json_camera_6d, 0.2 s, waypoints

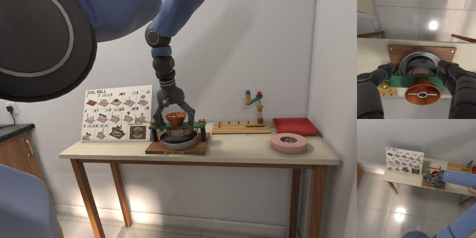R -9 25 877, 17 85 51, -96 2 29, 105, tips 0 -64 177, 15 63 178, -15 63 179. Base. Camera 428, -12 -94 -32
{"arm": {"position": [-0.009, 0.025, 0.877], "rotation": [-0.234, 0.534, -0.813, -0.958, 0.019, 0.288], "gripper": 0.105, "thumb": [0.000, -0.064, 0.177], "index": [0.015, 0.063, 0.178], "middle": [-0.015, 0.063, 0.179]}, "base": [0.000, 0.000, 0.000]}

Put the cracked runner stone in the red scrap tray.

{"arm": {"position": [-0.019, -0.009, 0.899], "rotation": [-0.273, 0.401, -0.874, -0.952, 0.018, 0.306], "gripper": 0.148, "thumb": [0.000, -0.087, 0.177], "index": [0.015, 0.088, 0.178], "middle": [-0.015, 0.087, 0.179]}, "base": [0.000, 0.000, 0.000]}
